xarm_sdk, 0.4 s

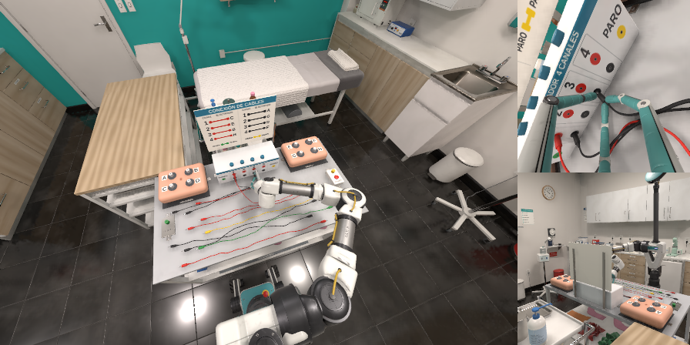R 705 -161 38, 81 -2 -59, -59 2 -81, 16, tips 0 -22 199, 8 6 200, -8 7 201. Base. Camera 150 -27 969, 53 -15 -84, -27 -96 0
arm.set_servo_cartesian([705.4, -161.0, 37.6, -126.3, 0.2, -91.3])
arm.set_gripper_position(76)
arm.move_thumb(0.0, -22.4, 199.3)
arm.move_index(7.6, 6.0, 200.4)
arm.move_middle(-7.5, 7.4, 200.6)
base.move(0.0, 0.0, 0.0)

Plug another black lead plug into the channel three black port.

arm.set_servo_cartesian([713.0, -161.8, 41.4, -126.1, 0.2, -91.2])
arm.set_gripper_position(3)
arm.move_index(-1.8, 4.0, 197.5)
arm.move_middle(0.9, 3.5, 197.5)
